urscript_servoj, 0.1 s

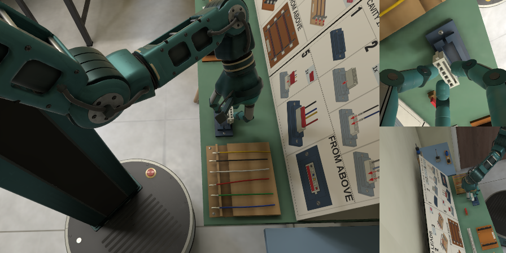R joints -85 16 73 -36 -94 -84, 168 379 832, -7 2 -100, -97 22 7, 17, tips 0 -15 152, 17 10 153, -14 8 152. Torso joints 787. Base. Camera 362 77 1409, -36 30 -88, 71 70 -5
servoj([-1.4815, 0.2866, 1.2804, -0.6241, -1.6428, -1.4576])
rq_move(225)
set_thumb([0.000, -0.015, 0.152])
set_index([0.017, 0.010, 0.153])
set_middle([-0.014, 0.008, 0.152])
set_torso([0.787])
set_base([0.000, 0.000, 0.0000])

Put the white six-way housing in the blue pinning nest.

servoj([-1.5045, 0.2631, 1.3046, -0.6158, -1.6572, -1.4405])
rq_move(251)
set_thumb([0.000, -0.013, 0.151])
set_index([0.011, 0.006, 0.150])
set_middle([-0.009, 0.008, 0.150])
set_base([0.000, 0.000, 0.0001])
